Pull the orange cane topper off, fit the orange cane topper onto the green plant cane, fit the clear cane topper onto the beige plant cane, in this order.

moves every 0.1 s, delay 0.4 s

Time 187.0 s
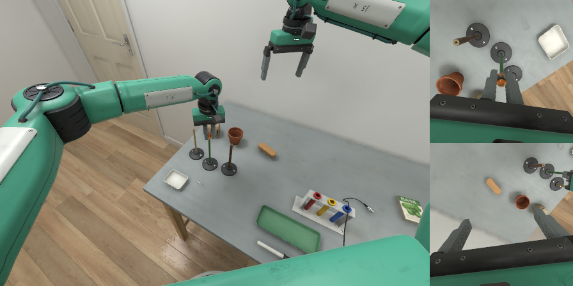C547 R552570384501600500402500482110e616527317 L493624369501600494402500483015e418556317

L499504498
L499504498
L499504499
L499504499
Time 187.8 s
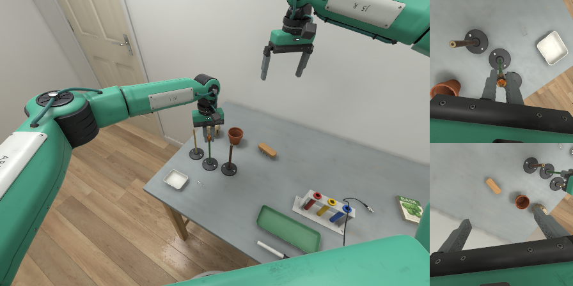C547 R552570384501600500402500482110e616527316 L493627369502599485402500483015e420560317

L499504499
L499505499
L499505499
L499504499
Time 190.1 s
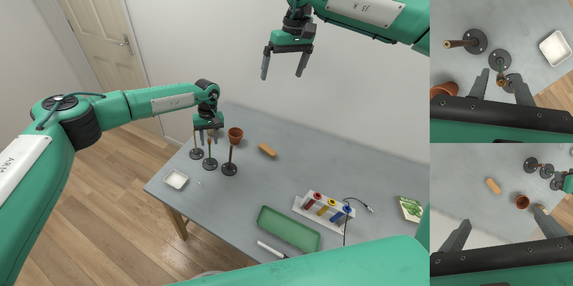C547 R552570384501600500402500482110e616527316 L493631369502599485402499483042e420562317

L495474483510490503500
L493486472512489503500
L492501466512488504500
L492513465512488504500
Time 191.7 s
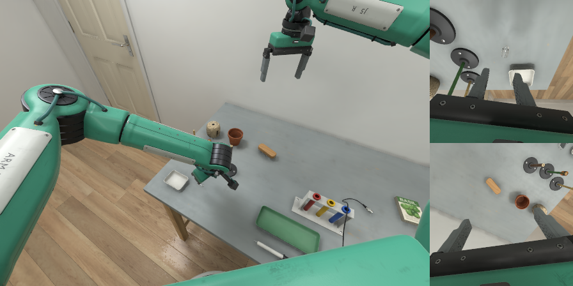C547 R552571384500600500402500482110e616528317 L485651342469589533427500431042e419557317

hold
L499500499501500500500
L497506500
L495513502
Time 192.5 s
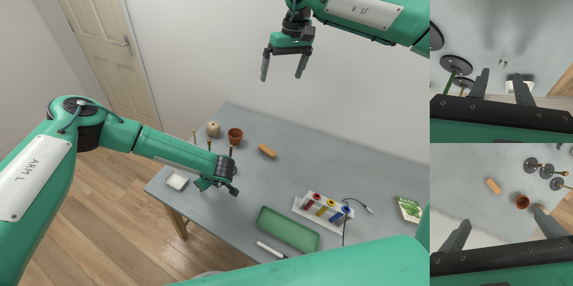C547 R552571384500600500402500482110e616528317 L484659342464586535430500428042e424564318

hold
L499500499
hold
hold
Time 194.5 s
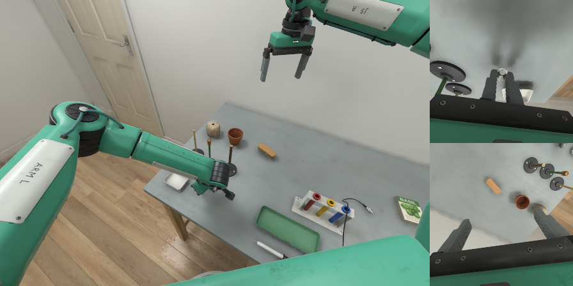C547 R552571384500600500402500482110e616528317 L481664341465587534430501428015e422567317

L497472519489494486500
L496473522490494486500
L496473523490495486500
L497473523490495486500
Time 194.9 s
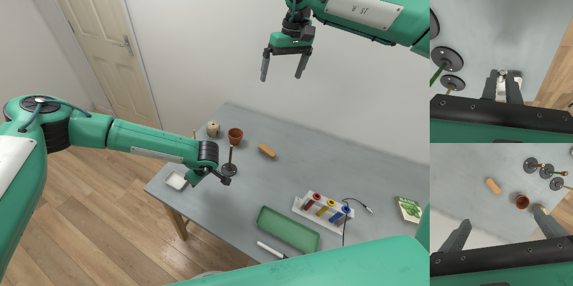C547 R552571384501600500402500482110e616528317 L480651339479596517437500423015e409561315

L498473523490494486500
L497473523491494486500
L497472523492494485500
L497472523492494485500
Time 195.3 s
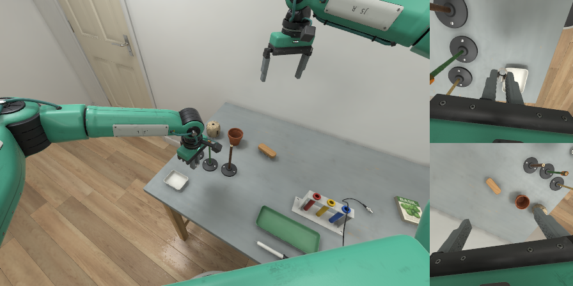C547 R552571384501600500402500482110e616528317 L479639349500600500443500418015e398560311

L497472523492494485500
L498472523492495485500
L498471523493495485500
L498471524493494484500
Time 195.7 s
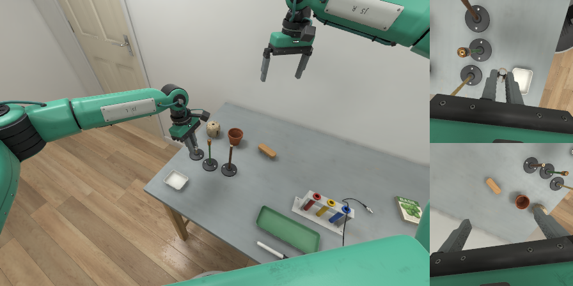C547 R552571384501600500402500482110e616528317 L478627360523597487451500413015e393562309

L497471524493494484500
L497475526494494484500
L497482526494494484500
L498502520494494484500
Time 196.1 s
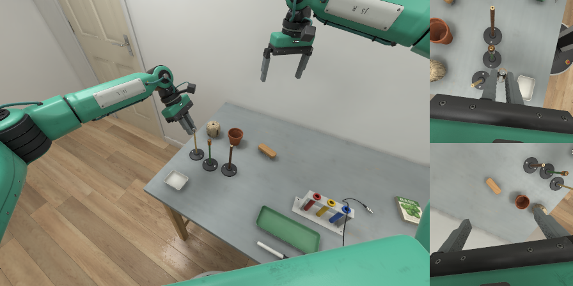C547 R552571384501600500402500482110e616528316 L478614371546586479459500409015e393565308

L500522511495494484500
L501531504495494484500
L501529500496495486500
L501525498498497491500
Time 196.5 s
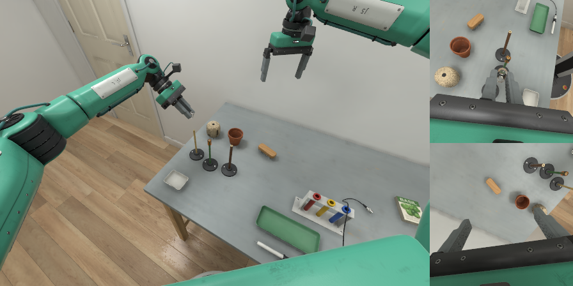C547 R552571384501600500402501482110e616528316 L477605383567570476467500406015e398569310

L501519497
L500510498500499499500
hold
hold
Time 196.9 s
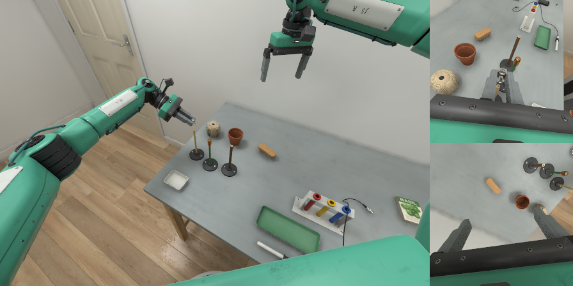C547 R552571383501600500402501482110e616528316 L477618385583551477474499403015e400583309

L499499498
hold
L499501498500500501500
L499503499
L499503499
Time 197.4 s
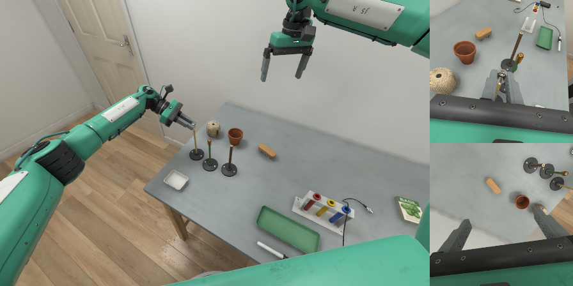C547 R552571384501600500402500482110e616528316 L477622385584550478475500403015e401587308

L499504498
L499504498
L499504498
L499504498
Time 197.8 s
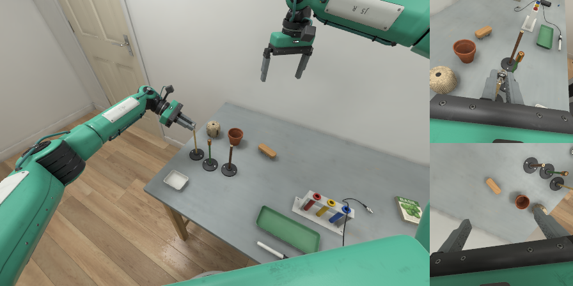C547 R552571384501600500402500482110e616528316 L477623385584550478475499403015e401587308

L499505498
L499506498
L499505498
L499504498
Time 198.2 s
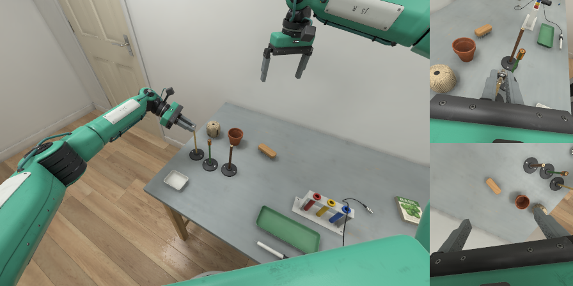C547 R552571384501600500402501482110e616528316 L477625385584550478475500403015e401588308

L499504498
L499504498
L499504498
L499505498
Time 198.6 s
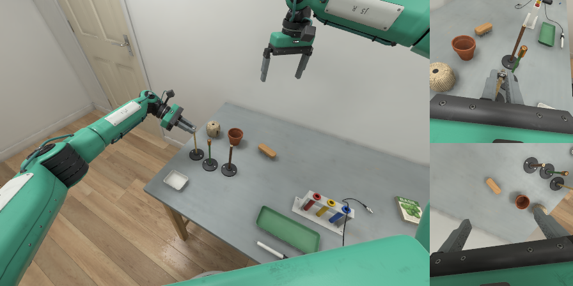C547 R552571384501600500402500482110e616528316 L477628385584550478475500403015e402589307

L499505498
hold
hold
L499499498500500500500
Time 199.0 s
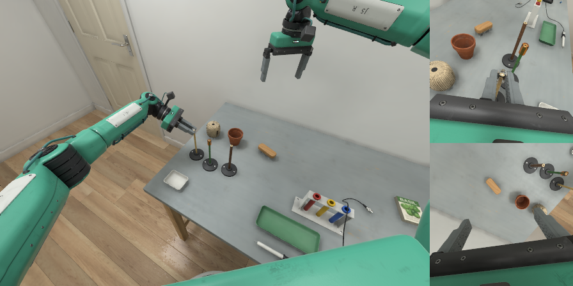C547 R552571384501600500402500482110e616528316 L477630385584550478475500403015e403590308

hold
hold
hold
hold
hold
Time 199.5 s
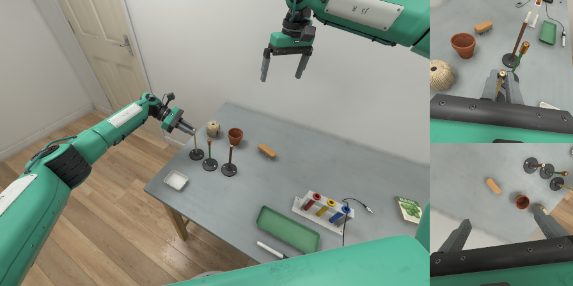C547 R552571384500600500402500482110e616528317 L477630385584550478475500403015e403591308

hold
hold
L499499498500500500540
L499499498500500500540
L499498498500500500537
L500498498
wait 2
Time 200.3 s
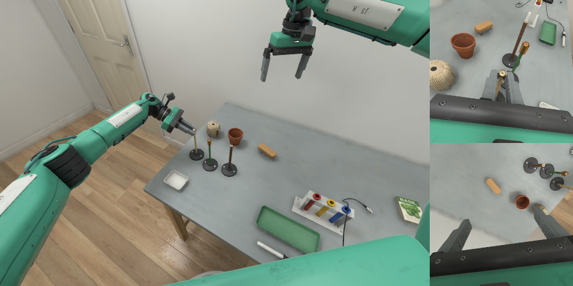C547 R552571384501600500402500482110e616528316 L477630385584550478475500403023e403591307

L499498499
L496495499
L492490500
L488482500500500501500
L486473499
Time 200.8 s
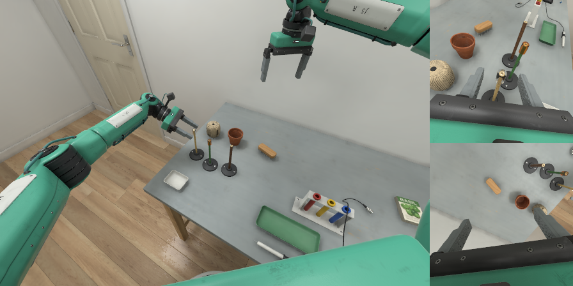C547 R552571384501600500402500482110e616528316 L477630385584550478475499403060e403591307

L484466494
L484463489
L485464486
L489470485
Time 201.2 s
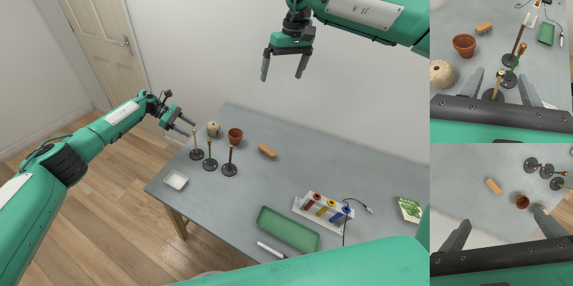C547 R552571384501600500402500482110e616528316 L474626385584551478475499403060e401588307

L492478488
L495485492
L498493496500501499500
L499498498
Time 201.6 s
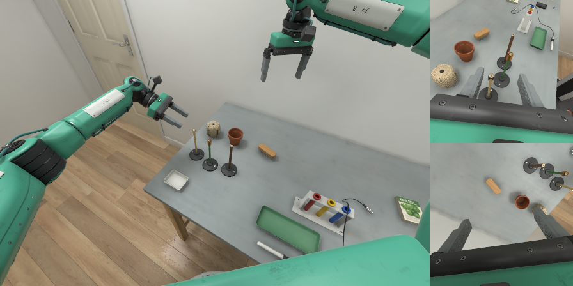C547 R552571384501600500402500482110e616528316 L468611382583551478475499403060e391583304

hold
hold
hold
hold
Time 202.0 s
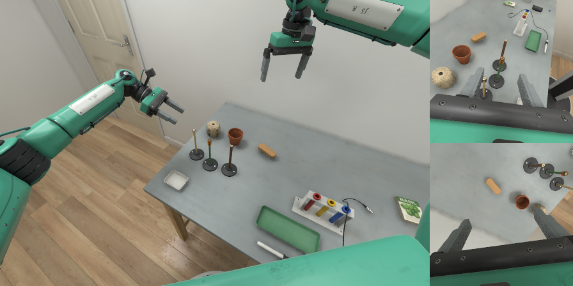C547 R552571384501600500402501482110e616528317 L466605379583551478475499403060e386580302

hold
hold
hold
hold
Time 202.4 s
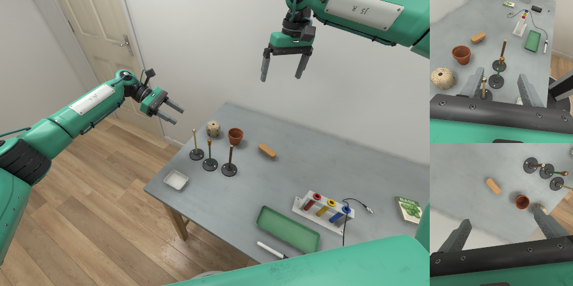C547 R552571384501600500402501482110e616528316 L466605378584550478475499403060e386581302

hold
hold
hold
hold
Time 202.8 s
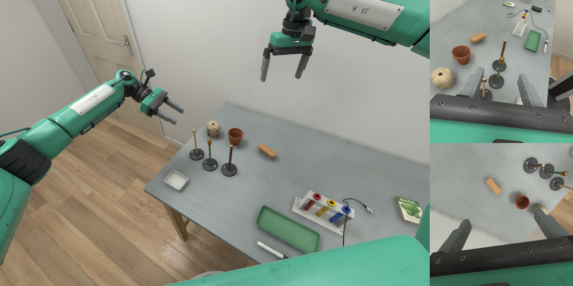C547 R552571384501600500402501482110e616528316 L466605378584550478475499403060e386581302

done
